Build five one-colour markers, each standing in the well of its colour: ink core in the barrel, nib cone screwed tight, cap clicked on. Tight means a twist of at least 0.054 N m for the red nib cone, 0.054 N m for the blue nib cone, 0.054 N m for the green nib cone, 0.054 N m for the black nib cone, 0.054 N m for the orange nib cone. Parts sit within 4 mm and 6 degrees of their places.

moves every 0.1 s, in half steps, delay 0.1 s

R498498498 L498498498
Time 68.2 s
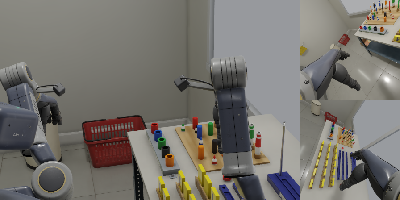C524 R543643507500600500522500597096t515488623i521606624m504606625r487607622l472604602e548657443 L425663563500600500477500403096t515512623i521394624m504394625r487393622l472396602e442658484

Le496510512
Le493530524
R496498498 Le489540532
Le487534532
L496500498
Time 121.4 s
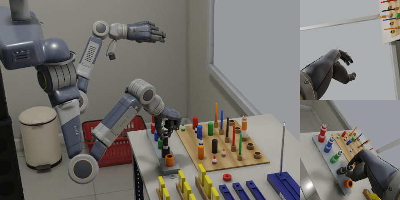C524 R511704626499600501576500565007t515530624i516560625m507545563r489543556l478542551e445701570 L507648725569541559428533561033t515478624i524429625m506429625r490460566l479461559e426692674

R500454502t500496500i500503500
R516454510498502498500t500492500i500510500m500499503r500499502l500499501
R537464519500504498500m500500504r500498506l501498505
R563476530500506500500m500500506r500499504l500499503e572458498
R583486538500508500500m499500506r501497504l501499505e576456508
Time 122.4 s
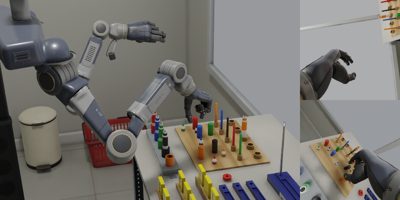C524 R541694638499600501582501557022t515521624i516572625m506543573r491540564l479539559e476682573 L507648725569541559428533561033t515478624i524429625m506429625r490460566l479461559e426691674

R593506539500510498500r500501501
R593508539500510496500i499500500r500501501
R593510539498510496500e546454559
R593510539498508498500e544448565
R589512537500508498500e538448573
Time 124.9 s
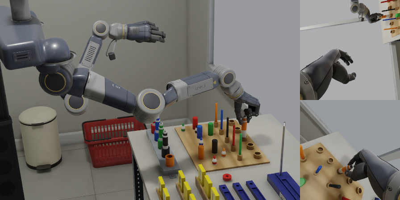C524 R585708656500600500590500544005t515532624i516560626m506544573r490540565l479539558e496665603 L507648725569541559428533561033t515478624i524429625m506429625r490460566l479461559e426692673

R496470500t501512496i502488496m500500497r500500497
R496440498m500500497r500500497l501501498
R486418492t501512497m500500497r500500497l501501498
R473408483502498502500
R457416469506496504500m500500497r500501497l500500498e499488452
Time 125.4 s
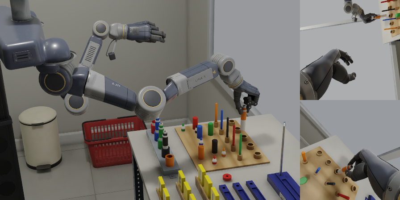C524 R583694655500600500590500545005t515532624i516560625m507544568r490540560l479540555e497662601 L507648725569541559428533561033t515478624i524429625m506429625r490460566l479461559e426692673

R441434456508494506500e490502436
R426456444510492508500m500500497r500501497l500500498
R420476440512490508500
R418494438512490508500m500500497r500501498l500501499
R416504438512490510500
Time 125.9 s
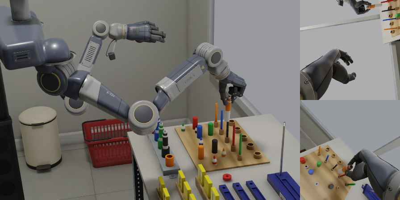C524 R565681641495599509586499550005t515532624i516560625m507544565r490541557l479540552e492666583 L507648725569541559428533561033t515478624i524429625m506429625r490460566l479461559e426692674

R416514438512490510500e446548446
R418518438512490510500m500501499r499501499l500501499
R418522438510490510500
R418524440510490510500
R418524440512490510500
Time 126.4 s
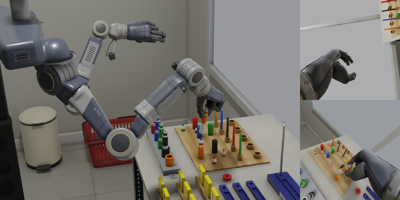C524 R543685624487597519582500558005t515532624i516560625m507545562r490543556l478542551e476680569 L507648725569541559428533561033t515478624i524429625m506429625r490460566l479461559e426691674

R420524440512490510500e433542478
R420528440510490510500e433538482
R424530442510490510500e436536490
R441526456508492508500
R457522471504494506500
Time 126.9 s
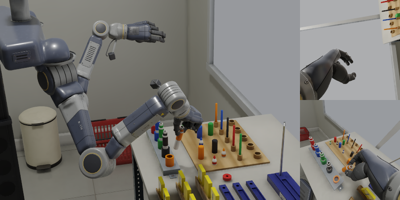C524 R521692608478593528577499564005t515532624i516560625m507545562r490543556l478542551e457692565 L507648725569541559428533561033t515478624i524429625m506429625r490460566l479461559e426692674

R476514487502496504500
R492506496
hold
R496500500
hold
